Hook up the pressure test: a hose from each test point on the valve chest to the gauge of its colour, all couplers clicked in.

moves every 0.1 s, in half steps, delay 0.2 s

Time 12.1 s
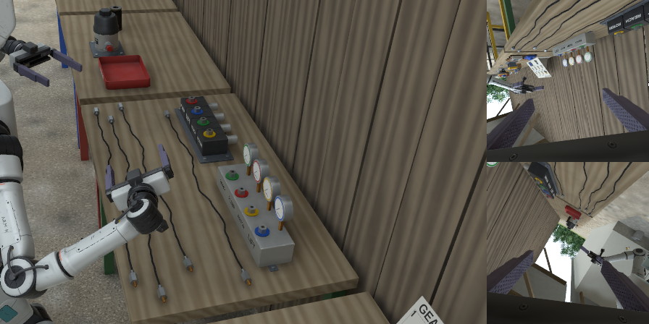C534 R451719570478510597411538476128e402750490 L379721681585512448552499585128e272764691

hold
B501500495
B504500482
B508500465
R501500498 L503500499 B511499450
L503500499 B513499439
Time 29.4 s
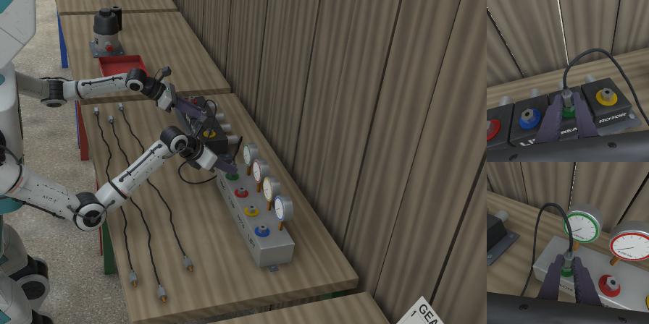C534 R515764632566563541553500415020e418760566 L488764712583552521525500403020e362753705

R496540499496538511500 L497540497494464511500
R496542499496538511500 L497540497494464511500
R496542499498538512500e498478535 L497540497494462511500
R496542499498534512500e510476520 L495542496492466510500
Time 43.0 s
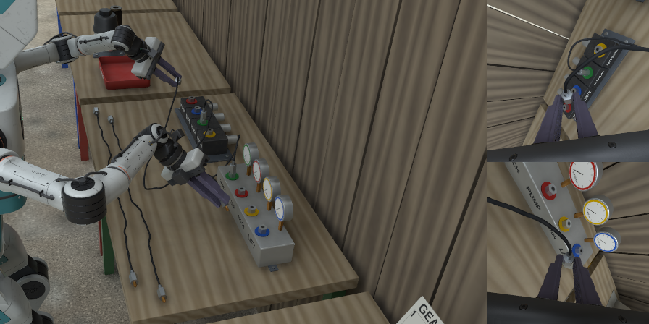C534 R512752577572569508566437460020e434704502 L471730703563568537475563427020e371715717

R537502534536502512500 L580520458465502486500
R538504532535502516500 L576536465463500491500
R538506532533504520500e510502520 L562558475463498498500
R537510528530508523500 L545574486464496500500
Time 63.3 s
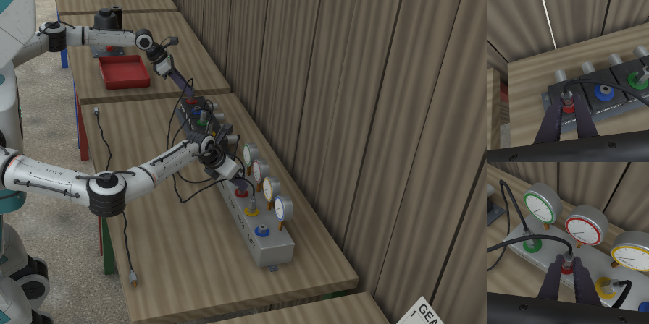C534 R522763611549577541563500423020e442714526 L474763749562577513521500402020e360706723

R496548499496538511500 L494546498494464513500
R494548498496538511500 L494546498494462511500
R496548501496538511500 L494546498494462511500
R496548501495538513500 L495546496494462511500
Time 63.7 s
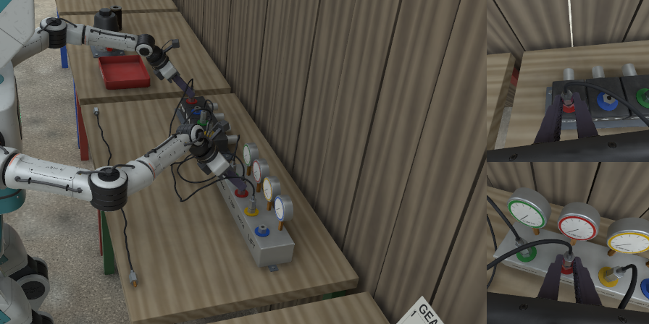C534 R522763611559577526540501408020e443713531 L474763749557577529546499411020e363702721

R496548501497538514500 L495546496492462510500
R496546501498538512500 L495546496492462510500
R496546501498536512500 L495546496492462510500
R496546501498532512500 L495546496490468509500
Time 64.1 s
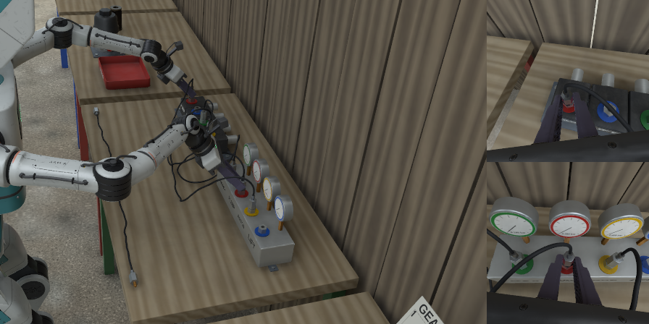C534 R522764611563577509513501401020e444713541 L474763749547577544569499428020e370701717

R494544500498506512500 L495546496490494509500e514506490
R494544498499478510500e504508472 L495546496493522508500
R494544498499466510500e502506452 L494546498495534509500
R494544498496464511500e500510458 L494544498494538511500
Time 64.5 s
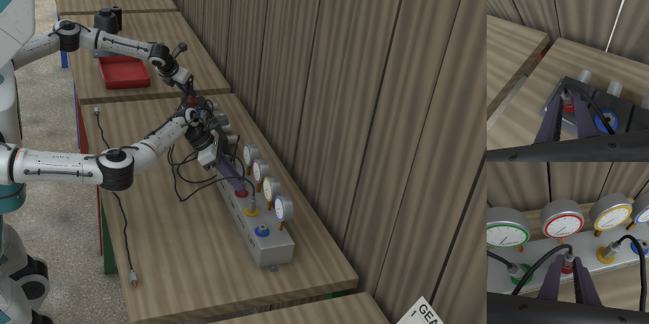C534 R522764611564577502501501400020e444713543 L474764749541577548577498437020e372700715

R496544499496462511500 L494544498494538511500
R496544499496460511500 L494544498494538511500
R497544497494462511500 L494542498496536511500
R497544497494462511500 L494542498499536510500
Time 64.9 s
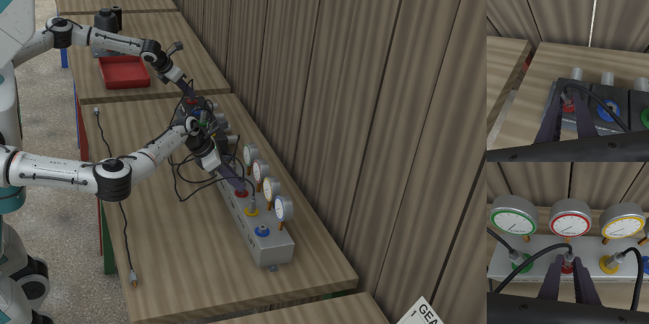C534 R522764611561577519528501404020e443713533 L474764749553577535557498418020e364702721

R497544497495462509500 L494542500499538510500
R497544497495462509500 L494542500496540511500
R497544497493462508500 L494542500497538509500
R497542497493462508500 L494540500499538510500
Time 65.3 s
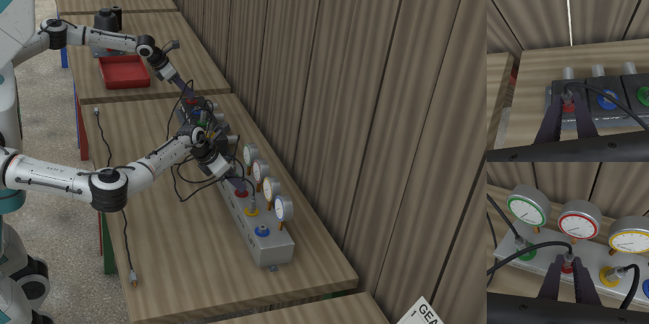C534 R522765611553577535554501416020e442715526 L474764749560577520532499405020e361706723

R497540497494462506500 L494538500499538510500
R499536497494464506500 L494536500499536508500
R499528497494476504500 L496526501500524506500
R500516500497490503500 L497514501501510504500
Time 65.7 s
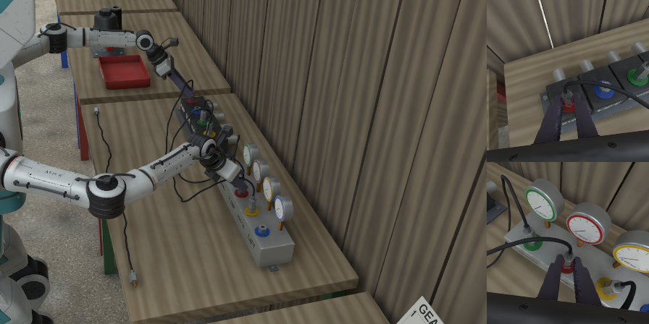C534 R522765611542577548575501434020e442717525 L474764749563577503505499400020e362710722

R500508500497498501500 L498506499
R499500502500500500500 L500498500499500502500
R501498503 L500496500500500500500
R501496503 L500494500
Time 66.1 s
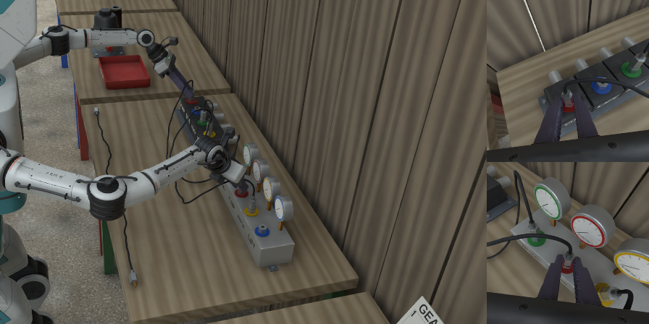C534 R522765611538577551579501439020e442717524 L474764750563578498498500400020e362710722

hold
hold
R501496503501500498526 L500494500501500498526
hold
hold
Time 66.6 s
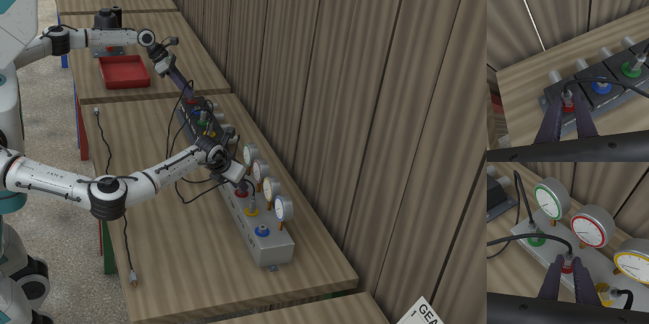C534 R522765611538577550579501439020e442717525 L474764749563578498498500400020e362710722

hold
hold
hold
hold
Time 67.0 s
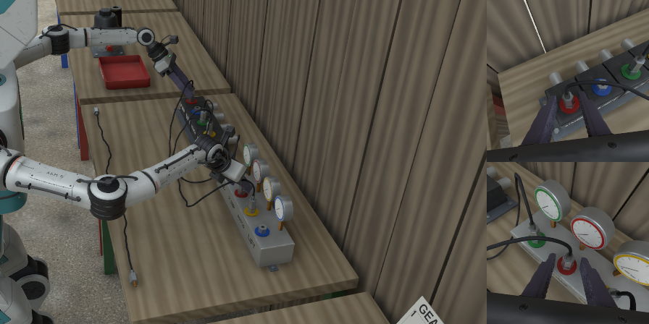C534 R522764611539577551579500439046e442717525 L474763750564577499498500400046e361709723

hold
hold
hold
hold
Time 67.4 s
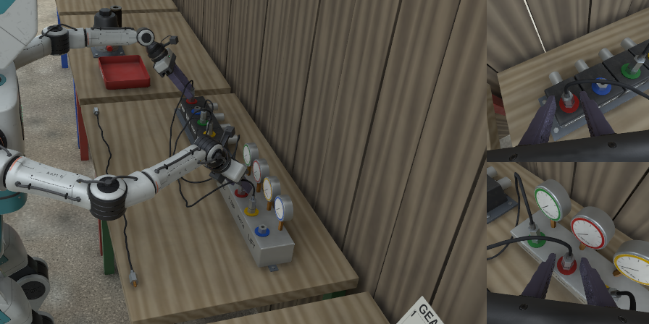C534 R522764611539577551579500439046e442717525 L474763750564577499498500400046e361710723

hold
L500504500
hold
hold
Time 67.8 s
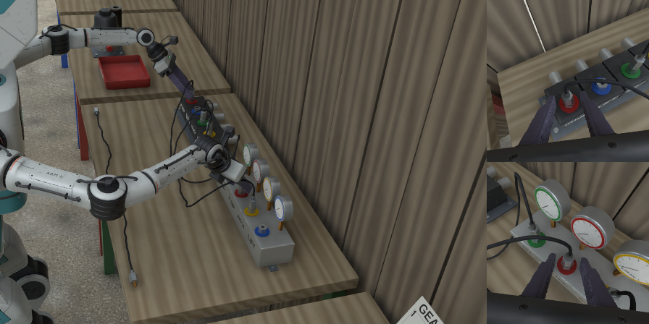C534 R522764611539577551579500439046e442717525 L474764750564577499498500400046e361710723

hold
R497490497e500488494 L494498498e494490504
R492474493 L486496497
R486450485494496492500 L475490500508506496500
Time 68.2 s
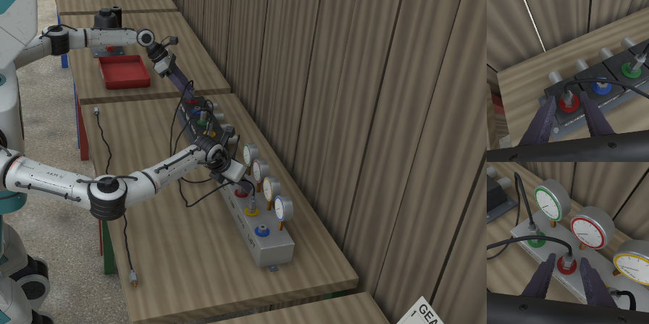C534 R522762611539577551579500439046e442716524 L473764749563577499498500400046e361709723

R478432478489492483500 L464488500519510494500
R472414471487492476500 L453486496525512494500
R468406465484492473500 L447486494530514493500
R465404460481492470500e481454451 L444488495534514493500
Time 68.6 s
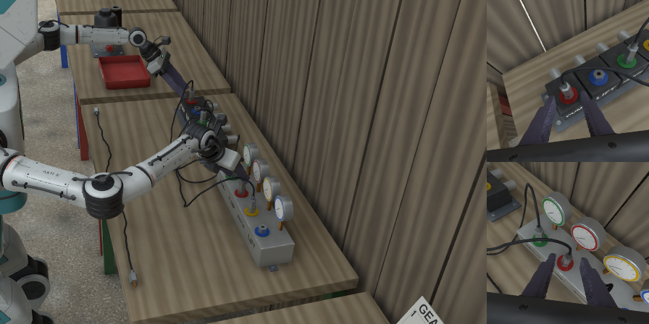C534 R517749606545575547581487443046e440710516 L466761749566575504492512401046e349707728

R462408457478492471500e480454455 L445490494535512495500
R457412453476496472500e479454463 L445492494534510499500
R456414449473498474500 L447494494535508502500
R453418446471500479500 L444496495537506504500
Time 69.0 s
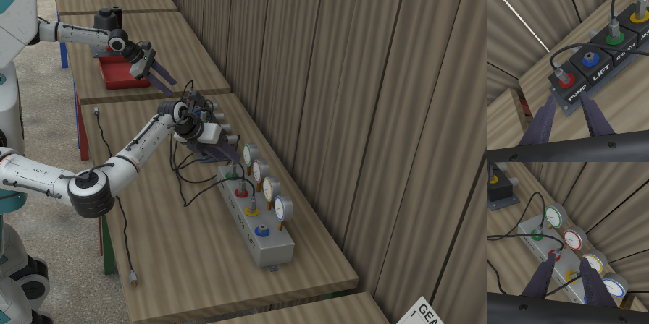C534 R508726595562570536577457452046e436700506 L452759748570569519484541410046e332706731

R450422442470500483500 L444494495535504508500
R446430437467502486500 L444496495533502514500
R441438431465504490500 L446498496531500519500
R436450427463506496500 L446500498529500525500
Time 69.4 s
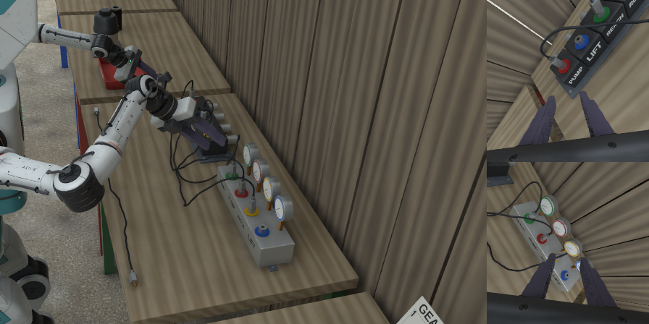C534 R498711584570568522570440462046e431692501 L442758747567567533479560423046e322707731

R434462422463506502500 L444502497526500528500
R431478417463506508500e480468485 L444504495524500529500e498488499
R430496416462506512500e474466478 L444502495521500531500
R429518418463504515500e465466473 L444504495518500534500
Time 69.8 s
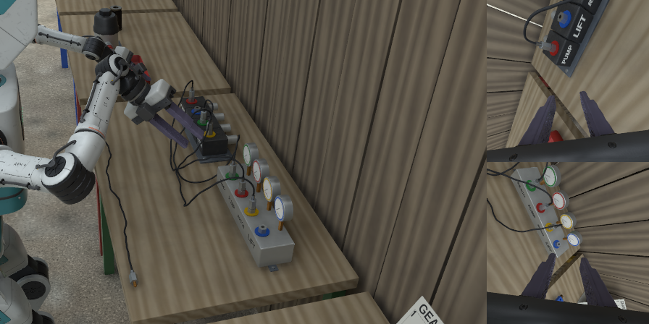C534 R484702567571570501568431477046e427685497 L429758746553570547466569436046e320706731

R432536421464504517500e461470467 L443508495515502535500
R438556428467504520500e463476472 L444508495515502535500
R445570434467502520500e469482479 L444508495513502534500
R452584443467502522500e478484484 L444510495513502536500
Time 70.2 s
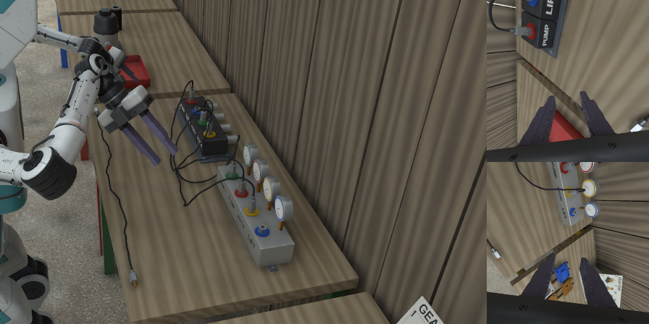C534 R469709550563575481575435493046e419678491 L417759745536575556448566446046e322704731

R460592452469500523500e486480497 L444512495510502537500
R467596461471500524500e501486509 L446516496510502537500
R471600467471500524500e521500520 L446516496511504536500
R476606472471498524500e536512531 L446520496508506537500
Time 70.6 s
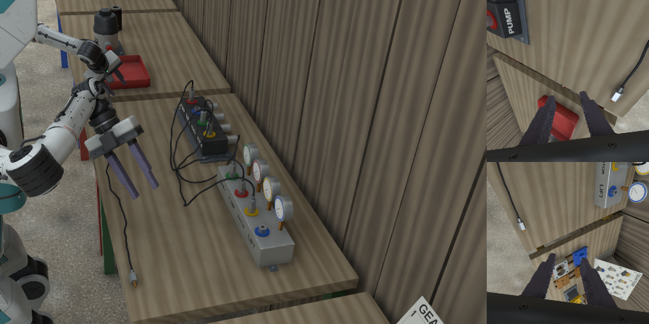C534 R460729539551577462585447507046e416675490 L405761744516576563430554452046e325703731

R480606478472498524500e543518540 L448522497506506536500
R486606485472496524500e551520549 L453526496506506536500
R489604488474496525500e553526561 L457532496506506536500
R493594491474496525500 L465534496506506536500
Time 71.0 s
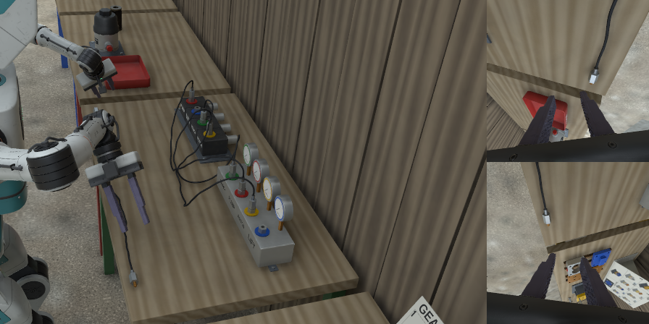C534 R456752534538575446592466518046e425679499 L393766743499574567416535459046e328704731

R495582496475494523500 L473532499506508536500
R498566499475492523500 L484528499505508535500
R498550499477492524500 L492524499503508533500
R498532499483494517500 L496518499503506527500
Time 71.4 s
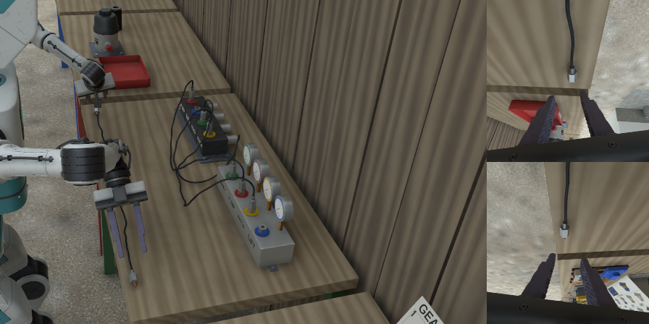C534 R454772532526567431596491528046e436686513 L387774743481568571406510466046e336705730

R500518500490496511500 L498510499502504518500
R500508500
hold
hold
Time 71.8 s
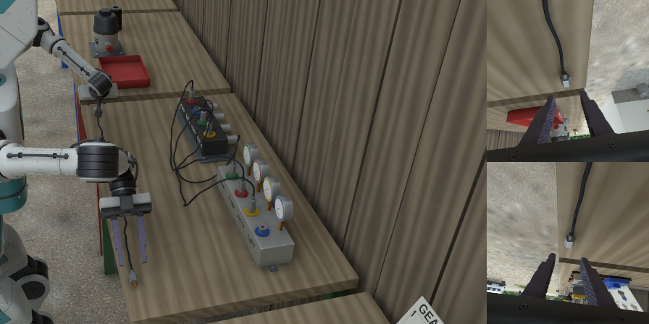C534 R454775532523564427595500530046e439689520 L387776743476564573405500469046e343706729

R500500500
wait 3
L500498500
hold
hold
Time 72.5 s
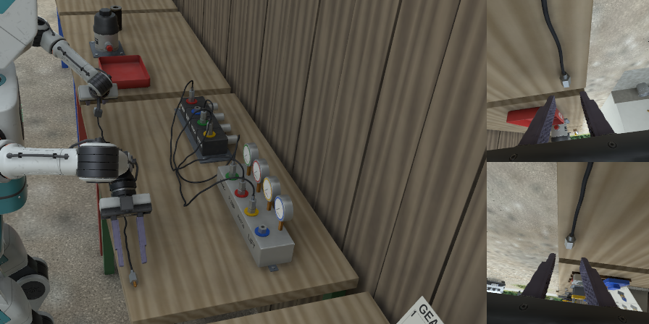C534 R454775532523564427595500530046e439689519 L387775743476565573405500469046e342705729

hold
R502516494 L500516506500502500500
R504532489 L498532512
R504540489 L496542511
R503538492499500502500e506516513 L497540508502500501500
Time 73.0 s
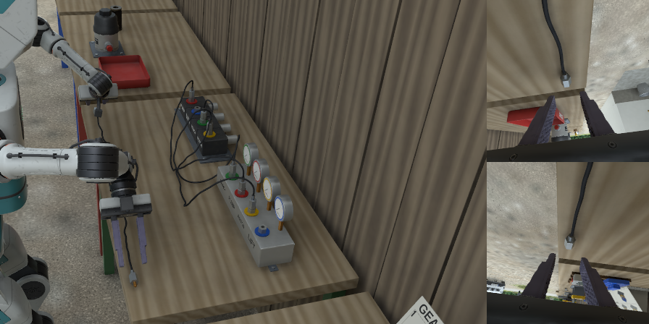C534 R454778531523564427595500530046e439691519 L387778743477565573405500469046e342707729

R501530496e506512515 L499530502
R500518500500500500500 L500518500
R498510499 L500508500
hold
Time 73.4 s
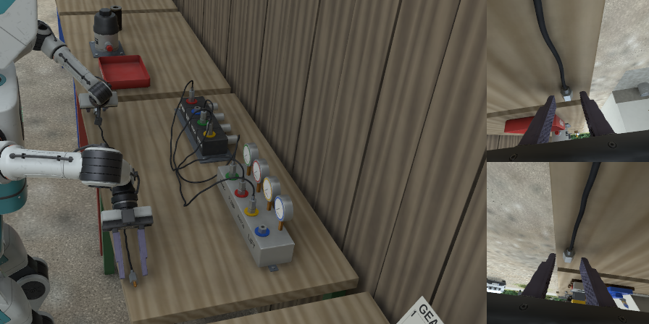C534 R455785530523564427595501530046e440694521 L386785745476564573405500469046e344709729

hold
R500498500500500500460 L500500500500500500460
R500498500500500500460 L500500500500500500460
R500500500500500500460 L500500500500500500460
R502500501500500500460
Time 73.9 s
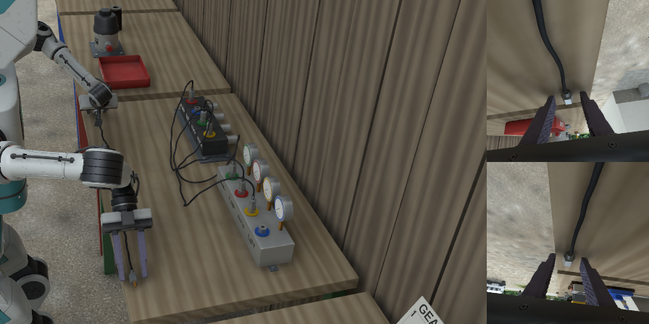C534 R455786530523564427595501530046e440694521 L386786745476564573405500469046e344709729

R500500500500500500477 L500500500500500500469
R500500500
hold
hold
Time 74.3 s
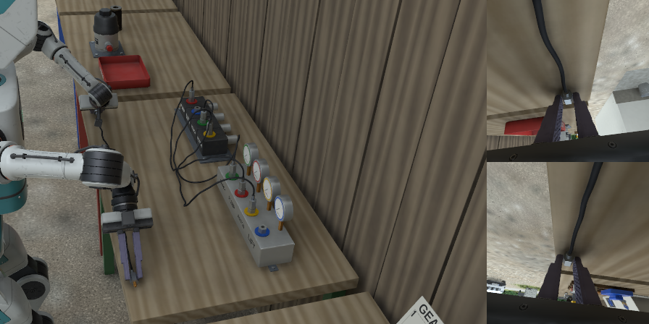C534 R455786530523564427595501530020e440695521 L386786745476564573405500469020e344709729

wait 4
R500492500503502497500 L500490500499500496500
R502484501507502492500 L503478499499498491500
R505470504514506484500 L507460498496494480500
R509456505521508477500 L514442496496490469500
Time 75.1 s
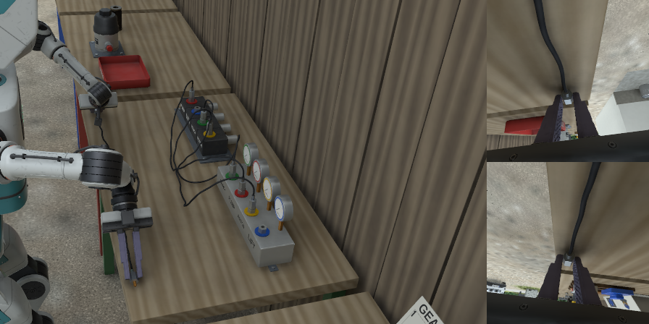C534 R455784530524565428596497529020e440693519 L387783745478565573405503469020e342709729

R518446508526510475500 L526430492495490465500e460474505
R527444514526510475500 L537424490495490465500
R536448517526510475500 L548426489494490464500
R541452521526508473500 L553432489494490464500
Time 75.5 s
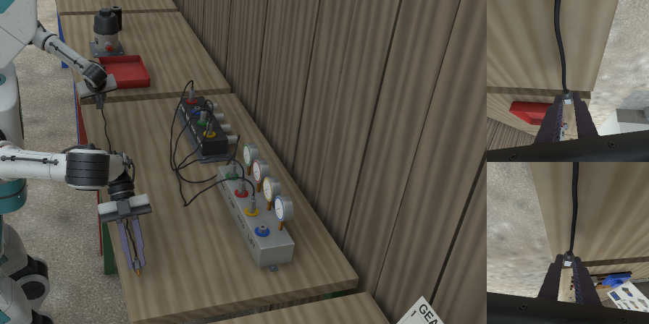C534 R459773532532573439595475520020e434687508 L392769743491572569411525462020e334704731

R547456523528506474500 L560434487494492462500
R551462524528506474500 L564438486494494462500
R553466525528506474500 L567442485492494463500
R554470527529506476500 L568446486490494463500
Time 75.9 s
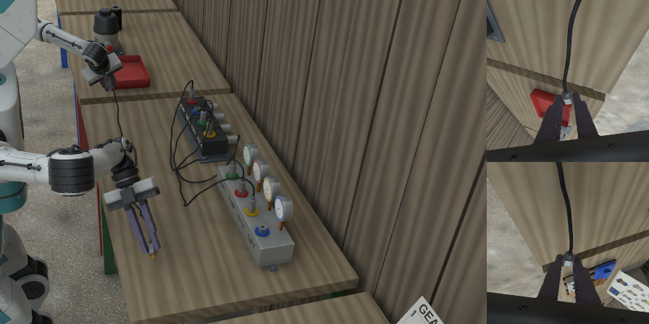C534 R469763537543577453589454507020e428685500 L405755740507576565424546455020e333701730

R556474528529506476500 L573448485490496463500e510484497
R558476529531504477500e486524472 L575452486489496464500e511484498
R558478527531502477500e486526472 L577454486487498464500e514488496
R558480527531502477500e487518476 L577458485487498464500
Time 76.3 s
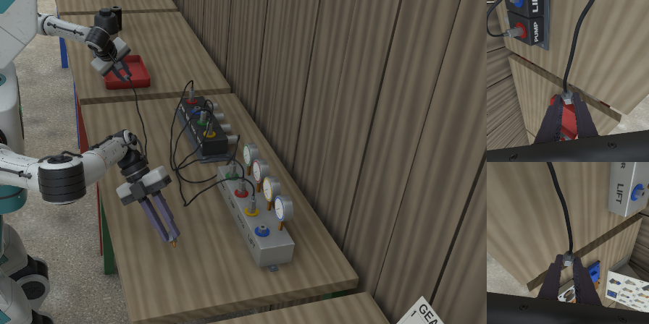C534 R481757543555577468579440491020e425687494 L420743737526576560441561447020e336697730

R558484529533502478500e488516479 L577460486485498463500
R560486529534502480500 L580464488485498465500
R560488529536502483500 L583468487482498466500
R560490529537502485500 L585474487480500467500
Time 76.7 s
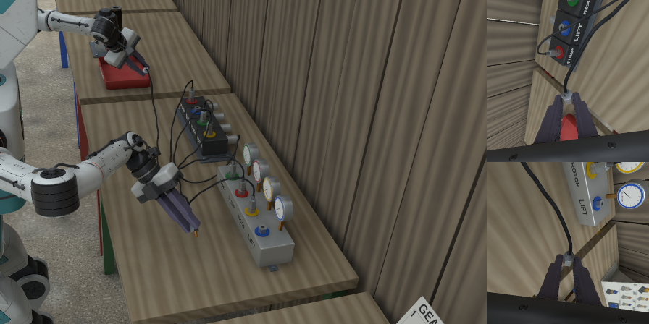C534 R494754549567573485568432474020e423691490 L438734734545573552460568439020e339696729

R562492530538500488500 L585480487477500469500
R560494529537500492500 L587486488474500470500
R560496529537500496500 L588496490471498475500
R560498529540502501500e505506504 L587508494467498478500e537508490
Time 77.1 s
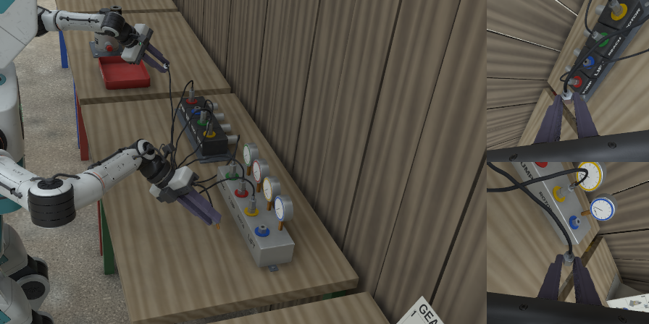C534 R507752555573568504562436454020e422695488 L456730731561569540476564427020e346697728

R560500527539504505500e511502512 L580526496465496484500e540510488
R560502527537504511500e518500521 L570544499464494488500
R560508529535506516500 L557562501463494491500
R558508527531508519500 L540574501463492496500
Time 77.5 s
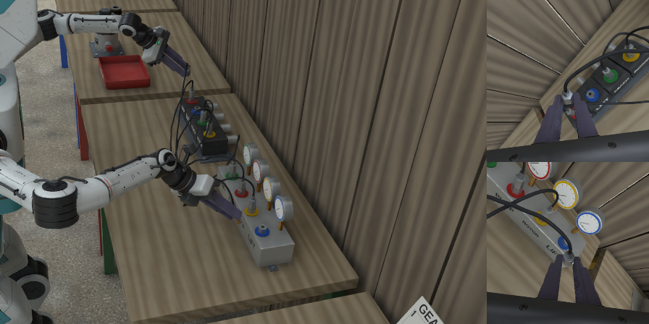C534 R521752561570568522563455437020e425696490 L474735730568569524485545412020e355700725

R550510522528510523500 L523574502464490500500
R542510519528514524500 L512564502465488505500
R535512516526516524500 L506552500466486507500
R526510511521514524500 L503542499468484506500
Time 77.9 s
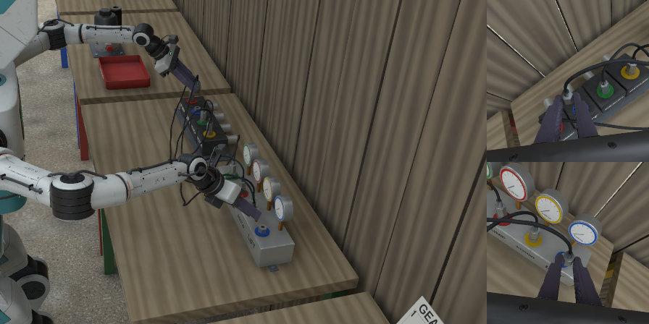C534 R532754567561573532563481424020e432698500 L480750731567574509493519402020e360707723

R517508506515512518500 L498530499477488505500
R509504503509508511500 L497516501486492504500
L499506502493496502500
R500500500502502501500 L500502500
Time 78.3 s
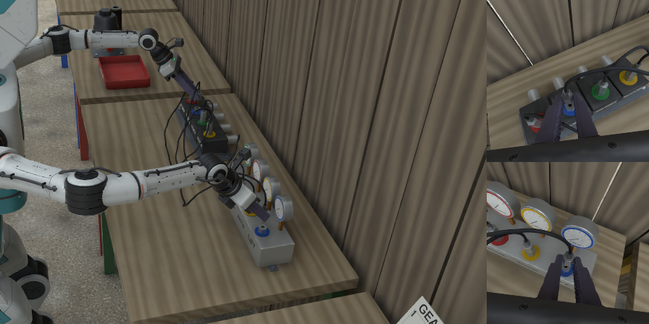C534 R537756568553577536557499418020e436700506 L481757731564577502502501400020e363710722

R500500500500502500500
hold
hold
hold
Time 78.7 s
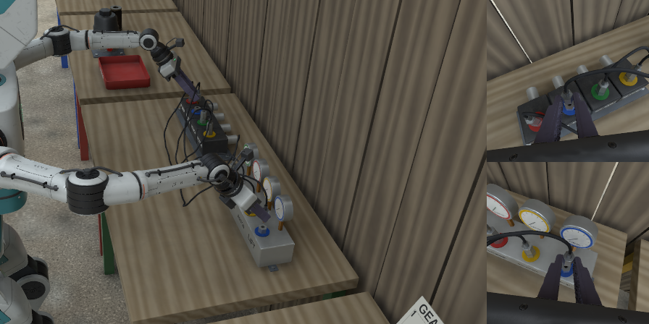C534 R537756568553577536556500417020e436700507 L481757731564577501502500400020e363710721

R500512500 L498508499
R499524502 L498518499500498500500
R499524502 L498520499
R498518499 L500516500
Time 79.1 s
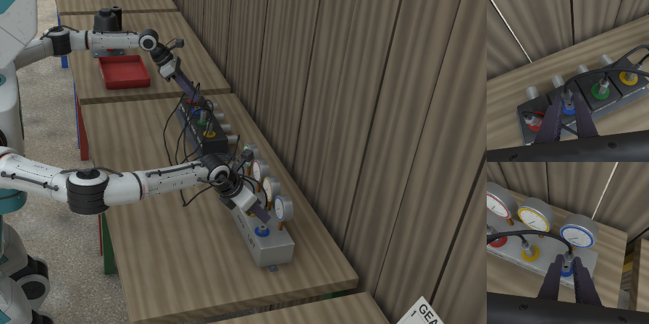C534 R537760569553577536556500417020e436701507 L480759731563577502503500400020e363711722

R499514497 L500514500
R500514500501500503500 L498512499499500502500
R500516500 L498514499
R500520500 L498518499499500504500
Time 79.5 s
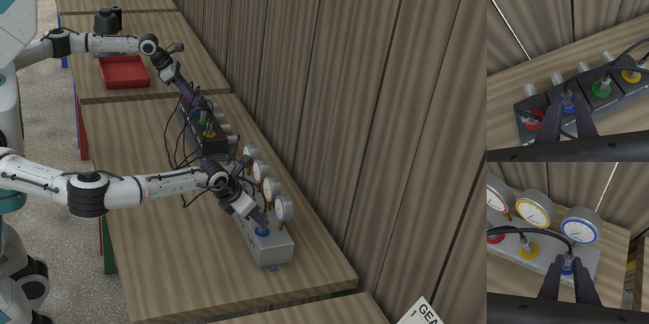C534 R536762568553577537556501417020e436702507 L480762731564577502503500400020e363712722

R498520499497500501500 L498516499
L498516499
hold
R500518500
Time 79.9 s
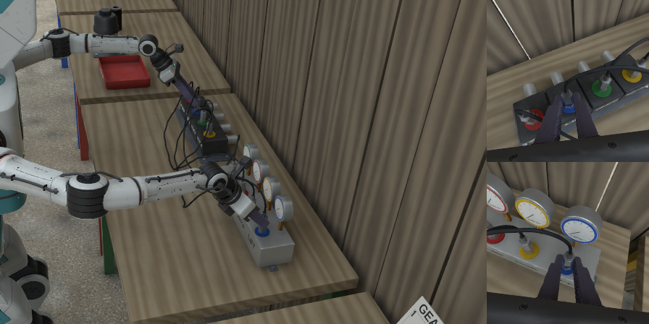C534 R536762568554576536556500417020e436703506 L480762731564577501503499400020e363713721

hold
R500518500 L498516499
R498524499496500505500 L496522499e500496500
R496530499495502507500e503498510 L496530499499498502500
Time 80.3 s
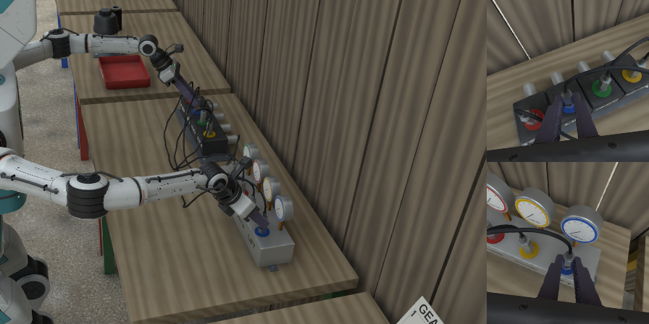C534 R536762568553576536556500417020e436703506 L480762731564577502503500400020e363713722

R496536499495514507500 L494532498499486504500
R494542498495528507500 L494538498499472508500
R494546498497534509500 L494542498498466512500
R494548498498536512500 L494542498496464511500
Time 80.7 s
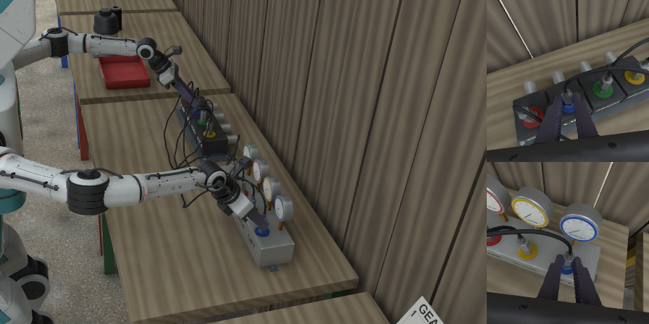C534 R536763568559576528544500410020e437700508 L480763730565575511517500402020e362711722

R494548498495538513500 L494542498496464511500
R494548500496538511500 L495542496496462511500
R494548500498536512500e515494543 L495540496494462511500
R494548500500536513500 L495538496494462511500
